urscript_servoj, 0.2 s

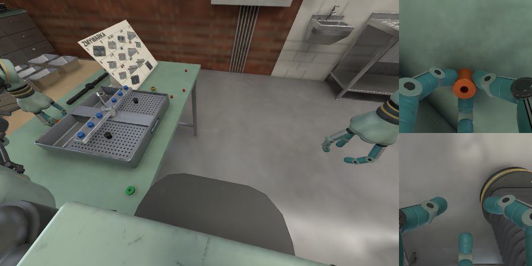R joints 111 70 -102 114 -119 116 34, 411 -381 103, 0 0 -100, -87 50 0, 48, tips 0 -32 147, 28 16 147, -28 16 147. L joints 89 71 -89 34 -124 109 18, 391 745 23, 0 -1 -100, -1 100 -1, 19, tips 0 17 146, 16 -9 146, -15 -8 146. Torso joints 292. Base. Camera 99 16 471, 62 12 -78, 20 -98 0
servoj([1.9295, 1.2239, -1.7719, 1.9815, -2.0759, 2.0163, 0.6020]) # right
rq_move(169) # right
set_thumb([0.000, -0.032, 0.147]) # right
set_index([0.028, 0.016, 0.147]) # right
set_middle([-0.028, 0.016, 0.147]) # right
servoj([1.5514, 1.2437, -1.5616, 0.5885, -2.1704, 1.8982, 0.3144]) # left
rq_move(222) # left
set_thumb([0.000, 0.017, 0.146]) # left
set_index([0.016, -0.009, 0.146]) # left
set_middle([-0.015, -0.008, 0.146]) # left
set_torso([0.292])
set_base([0.000, 0.000, 0.0000])

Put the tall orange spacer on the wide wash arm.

rq_move(168) # right
set_middle([-0.029, 0.016, 0.147]) # right
servoj([1.6166, 1.2553, -1.5828, 0.6276, -2.2204, 1.9549, 0.3132]) # left
rq_move(248) # left
set_thumb([0.000, 0.001, 0.138]) # left
set_index([-0.006, 0.003, 0.133]) # left
set_middle([0.006, 0.003, 0.133]) # left
set_base([0.000, 0.000, 0.0001])
